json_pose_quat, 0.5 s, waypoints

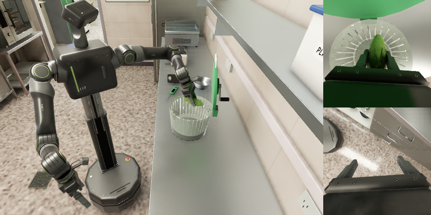R 635 -240 1100, 21 23 -95, 98 1 22, 110. L 428 530 1151, 37 27 -89, 61 -79 1, 45. Camera 1174 -194 1888, -67 42 -61, 54 84 0
{"right": {"position": [0.635, -0.240, 1.100], "rotation": [0.004, -0.687, -0.709, -0.158], "gripper": 0.110}, "left": {"position": [0.428, 0.530, 1.151], "rotation": [0.071, -0.919, -0.314, -0.227], "gripper": 0.045}}

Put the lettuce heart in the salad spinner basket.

{"right": {"position": [0.636, -0.240, 1.099]}, "left": {"position": [0.417, 0.541, 1.141], "rotation": [0.068, -0.922, -0.314, -0.215], "gripper": 0.044}}
